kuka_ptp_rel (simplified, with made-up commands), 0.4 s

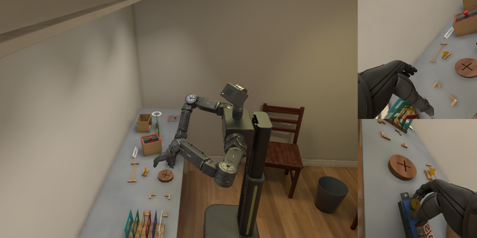R joints 97 29 -128 110 39 -35 75, 486 -35 896, 0 0 -100, 78 63 0, 30, tips 12 18 105, 20 61 105, 6 61 105, -8 33 53, -18 33 49. L joints -48 105 60 121 82 -63 36, 481 291 1128, 0 0 -100, -98 20 0, 81, tips 13 10 103, 18 -89 104, 3 -90 105, -11 -90 102, -24 -88 86. Torso joints 763. Base. Camera 279 1374 2079, 9 -86 -50, -100 -9 -2

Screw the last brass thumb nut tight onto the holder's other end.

R: PTP_REL {A1 -0.26, A2 -0.01, A3 0.29, A4 0.01, A5 0.01, A6 -0.24, A7 -0.14}
R: GRIP(22.8)
R: SET_thumb({thumb_x 0.2, thumb_y 6.1, thumb_z 0.0})
R: SET_index({index_x 0.1, index_y -5.5, index_z 0.0})
R: SET_middle({middle_x 0.0, middle_y -5.3, middle_z 0.0})
